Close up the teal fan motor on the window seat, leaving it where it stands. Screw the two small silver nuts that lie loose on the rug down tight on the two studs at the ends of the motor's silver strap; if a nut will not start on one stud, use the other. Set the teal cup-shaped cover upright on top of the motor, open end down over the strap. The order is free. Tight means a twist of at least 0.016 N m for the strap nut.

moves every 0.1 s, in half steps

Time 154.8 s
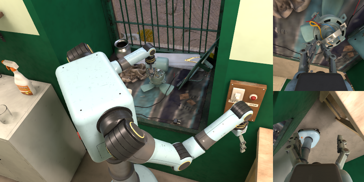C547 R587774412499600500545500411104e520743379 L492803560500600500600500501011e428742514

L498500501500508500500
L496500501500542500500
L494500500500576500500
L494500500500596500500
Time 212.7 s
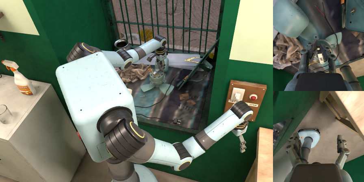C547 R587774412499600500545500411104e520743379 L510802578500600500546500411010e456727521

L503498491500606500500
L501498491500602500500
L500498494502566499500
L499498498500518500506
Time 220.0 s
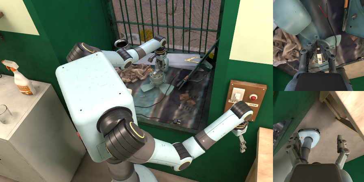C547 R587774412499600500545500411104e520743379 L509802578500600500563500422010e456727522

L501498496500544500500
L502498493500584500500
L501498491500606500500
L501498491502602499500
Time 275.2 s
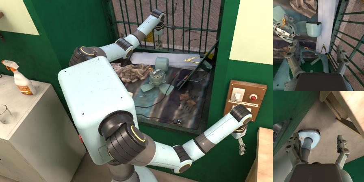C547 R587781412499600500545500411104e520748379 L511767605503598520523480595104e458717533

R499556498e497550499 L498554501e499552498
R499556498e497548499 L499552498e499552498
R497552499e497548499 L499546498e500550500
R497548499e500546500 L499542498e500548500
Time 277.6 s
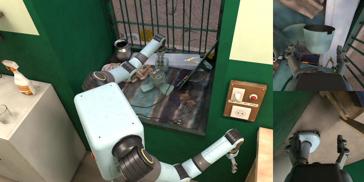C547 R585826411495600498545500411104e520791379 L512811606504598520522479595104e458761534

L506558513
L503548510
L500536508
L502526506
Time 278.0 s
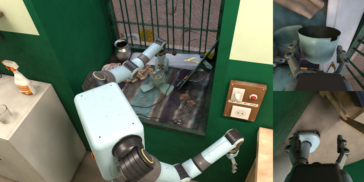C547 R585826411495600498545500411104e520791379 L513821608505598520523479595104e461759534

L501516504
hold
hold
hold
L500500500500500500481
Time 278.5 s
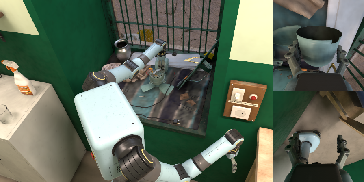C547 R585826411495600498545500411104e520791379 L513822608505598520523479595104e462758534

hold
hold
L499500498
hold
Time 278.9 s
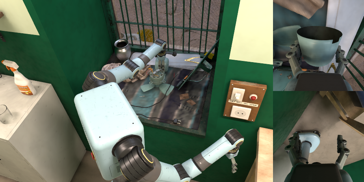C547 R585826411495600498545500411104e520791379 L513822608505598520523479595098e462758534

hold
hold
hold
hold
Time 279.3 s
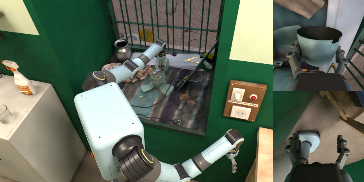C547 R585826411495600498545500411104e520791379 L513822608505598520523479595098e462758534

hold
hold
hold
L499466496503506503500
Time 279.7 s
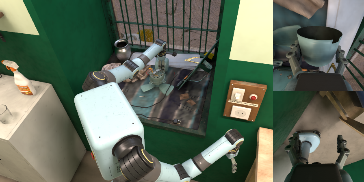C547 R585826411495600498545500411104e520791379 L513822608505598520523479595098e462758534

L499436496508514506500
L499436498514528510500
L497458497518538517500
L497470499521542521500
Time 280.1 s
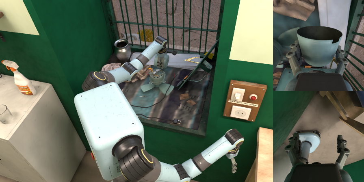C547 R585826411495600498545500411104e520791379 L513812608502596528542474587098e459763532

L497472499522544523500
L497474497520544523500
L499474496518542524500
L499474496518542526500
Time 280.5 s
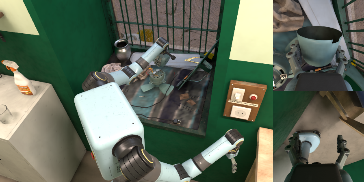C547 R585826411495600498545500411104e520791379 L513807607498591542571472565098e456768530

L497474497518542526500
L495474497517540528500
L496474499517540528500
L497474499517540528500
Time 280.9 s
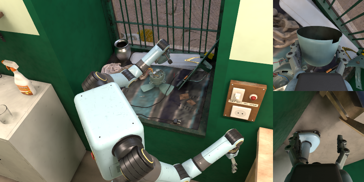C547 R585826411495600498545500411104e520791379 L512801607495584554591482537098e455772527

L495476497518540530500
L495474497516538531500
L495474497516538533500
L495474497516538533500
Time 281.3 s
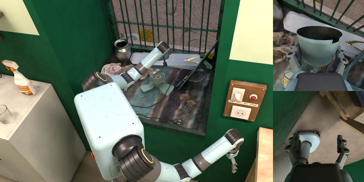C547 R585826411495600498545500411104e520791379 L511796607495576565600501507098e452775525

L494476495516536533500
L494474495517536535500
L494474494517536535500
L494474494515536535500
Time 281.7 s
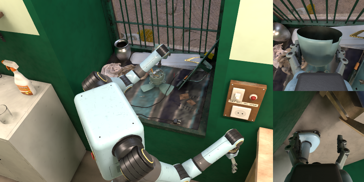C547 R585826411495600498545500411104e520791379 L510791606496566575595526482098e449779523

L493476492516534537500
L493476490518532536500
L491478486518532536500
L491478486516532539500
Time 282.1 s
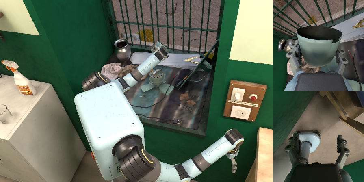C547 R585826411495600498545500411104e520791379 L509787604499557582577553465098e444782520

L491480484516532539500
L492482481516532539500
L492484481518530538500
L492486481518530538500
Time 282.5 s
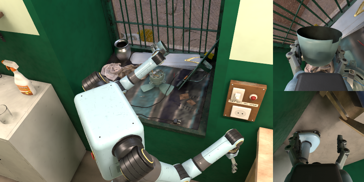C547 R585826411495600498545500411104e520791379 L507783600504547588549576457098e438785518

L492486480518530538500
L491488478519528540500
L493490477519528540500
L493492477521526540500
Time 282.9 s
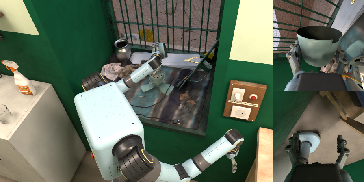C547 R585826411495600498545500411104e520791379 L506781596511537592516591461098e430788516

L493494477521526540500
L493494477521526540500
L493494477521526542500
L493496477523524541500
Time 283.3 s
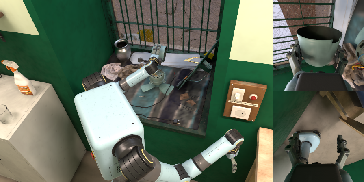C547 R585826411495600498545500411104e520791379 L504779591520528594481595476098e421789513

L495498476523524541500
L495498476523524541500
L494496475523522541500
L494498475525522538500
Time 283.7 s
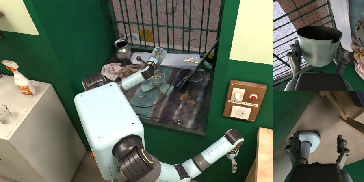C547 R585826411495600498545500411104e520791379 L503779586529519594451587497098e413789511

L496498474526522538500
L496498474527522540500
L494496475527520540500
L496498474529520539500
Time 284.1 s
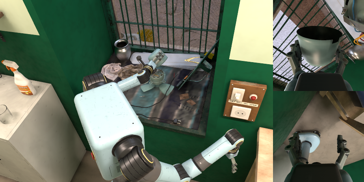C547 R585826411495600498545500411104e520791379 L502779581538512592432571519098e404788510

L496498474529520539500
L495498472531520539500
L496498472530518537500
L495500472532518536500
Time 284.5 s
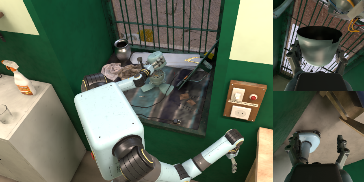C547 R585826411495600498545500411104e520791379 L501779575549505587419538544098e395785510

L495500472534518535500
L495500470534518535500
L495500472532516534500
L498500482521510521500
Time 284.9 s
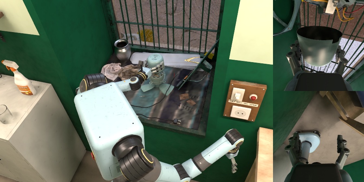C547 R585826411495600498545500411104e520791379 L500779569560499580420504560098e388780511

hold
hold
L500498500500500500500
hold
L498502501
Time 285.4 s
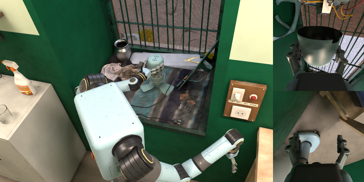C547 R585826411495600498545500411104e520791379 L500779568561498579421499561098e387780511

L499516503
L498530507
L497536505
L499536503
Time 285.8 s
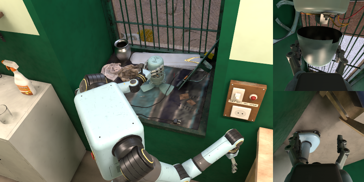C547 R585826411495600498545500411104e520791379 L500784569561498579421499561098e387782507

L500528500
L500518500
hold
hold
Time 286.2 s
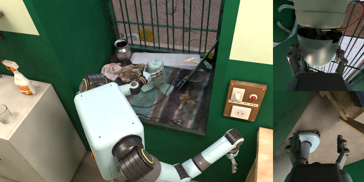C547 R585826411495600498545500411104e520791379 L500789569561498579421499561098e388784504

hold
hold
L499512498
L501526497
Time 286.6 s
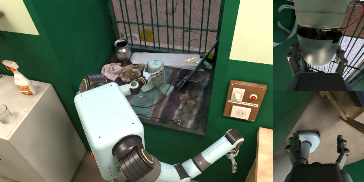C547 R585826411495600498545500411104e520791379 L500790569561498579421499561098e388785504

L502532499
L502534499
L500532500
L499530498
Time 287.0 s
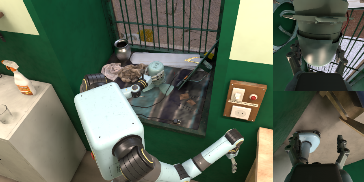C547 R585826411495600498545500411104e520791379 L500797569561498579421499561098e391788499

L499526498
L501522497
L500516500
L500510500
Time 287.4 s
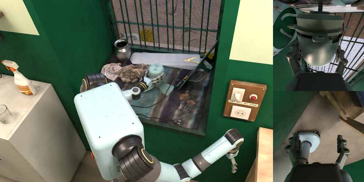C547 R585826411495600498545500411104e520791379 L500802569561498579421499561098e392790496

L502506499
hold
hold
L502502499
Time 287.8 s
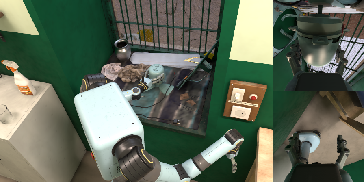C547 R585826411495600498545500411104e520791379 L500802569561498579421499561098e392790496

L502506499
hold
hold
hold
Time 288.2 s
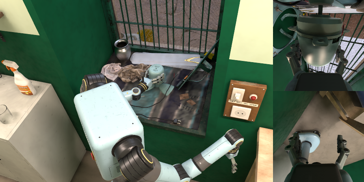C547 R585826411495600498545500411104e520791379 L500803569561497579421500561098e392790496

hold
hold
hold
hold
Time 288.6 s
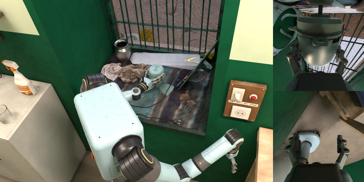C547 R585826411495600498545500411104e520791379 L500802569561497579421500561098e392790496

hold
hold
hold
hold
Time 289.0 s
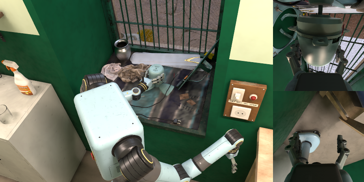C547 R585826411495600498545500411104e520791379 L500802569561497579421500561098e392790496

L499504498498500501510
L497504497
L493500490
L483498480
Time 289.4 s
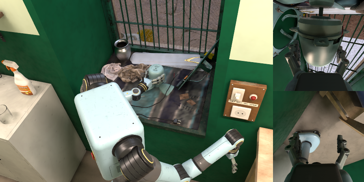C547 R585826411495600498545500411104e520791379 L500803568561498579421500561104e392790495

R499500498 L469500461
R499500498 L458498446
L454490439
L455478443
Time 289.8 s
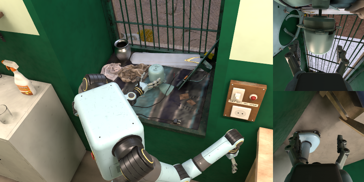C547 R585826411495600498545500411104e520791378 L492802558561499579421500561104e383788489

L459464448
L464450452
L468442458
L472444463
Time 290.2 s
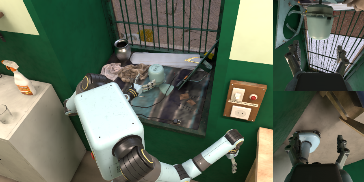C547 R585826411495600498545500411104e520791378 L484793548561499579421500561104e372781487

L482462476
L493484492502500499500
hold
hold
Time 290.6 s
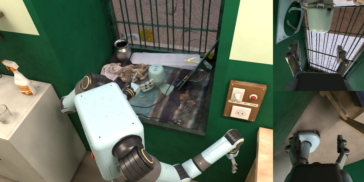C547 R585826411495600498545500411104e520791378 L482789545561498579421500561104e369777488

hold
hold
hold
hold
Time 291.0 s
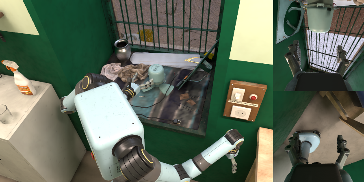C547 R585826411495600498545500411104e520791378 L482789545561498579421500561104e369777488

hold
hold
hold
hold
hold
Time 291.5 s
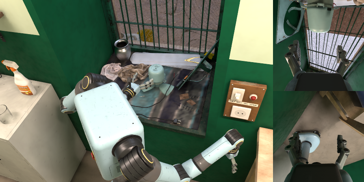C547 R585826411495600498545500411104e520791378 L482789545561498579421500561104e369777488

hold
hold
hold
hold
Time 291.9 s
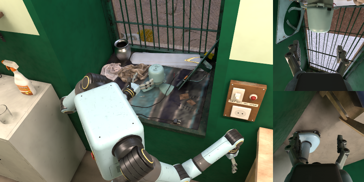C547 R585826411495600498545500411104e520791378 L482789545561498579421500561104e369777488

hold
hold
hold
hold
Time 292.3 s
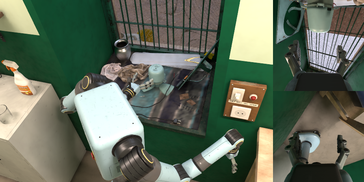C547 R585826411495600498545500411104e520791378 L482789545561498579421500561104e369777488

done
